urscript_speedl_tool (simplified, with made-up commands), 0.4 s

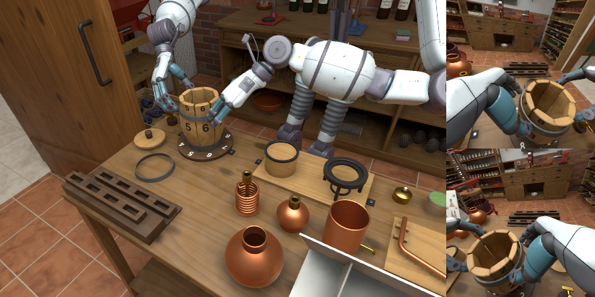R -169 478 854, 54 79 -30, -58 9 -81, 80, tips 21 8 153, 29 108 154, 6 108 155. L -43 483 775, -50 79 36, 48 -9 87, 80, tips 21 -8 153, 30 -108 154, 6 -109 154. Base. Camera 654, -4 64 77, 100 6 0

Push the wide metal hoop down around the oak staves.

right: speedl(in_tool([0.019, -0.009, 0.032, -0.03, 0.01, -0.02]), a=5)
right: rq_move(105)
right: set_thumb([0.000, 0.000, 0.000])
right: set_index([0.000, 0.000, 0.000])
right: set_middle([0.000, 0.000, 0.000])
left: speedl(in_tool([0.032, 0.004, 0.032, 0.00, 0.00, 0.00]), a=5)
left: rq_move(102)
left: set_thumb([0.000, 0.000, 0.000])
left: set_index([0.000, 0.000, 0.000])
left: set_middle([0.000, 0.000, 0.000])
set_base([0.000, 0.000, 0.000])
